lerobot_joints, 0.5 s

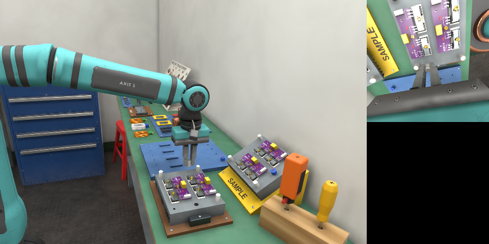R joints 42 -5 109 1 76 -89, 461 -359 83, 1 1 -100, -73 68 0, 11. Base. Camera -185 -689 497, 82 45 -36, 49 -87 3
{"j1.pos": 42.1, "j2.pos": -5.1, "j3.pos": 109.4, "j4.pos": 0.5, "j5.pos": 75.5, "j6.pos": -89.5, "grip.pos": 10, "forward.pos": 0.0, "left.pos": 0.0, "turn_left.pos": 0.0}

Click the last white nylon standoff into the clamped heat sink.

{"j1.pos": 58.4, "j2.pos": -11.2, "j3.pos": 115.3, "j4.pos": 0.0, "j5.pos": 75.9, "j6.pos": -105.7, "grip.pos": 0, "forward.pos": 0.1, "left.pos": 0.1, "turn_left.pos": 0.0}
